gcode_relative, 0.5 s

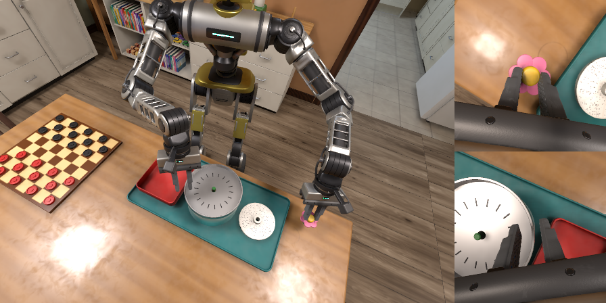R 575 -27 152, 35 13 -93, 35 -94 0, 26. L 568 385 86, 35 4 -93, 12 -99 0, 23. Base. Camera 834 99 724, -58 -3 -81, -16 98 8

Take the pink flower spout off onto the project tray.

T2 G91 G1 X0.8 Y8.3 Z-31.0 A-0.1 B0.1 C0.2 S0.0
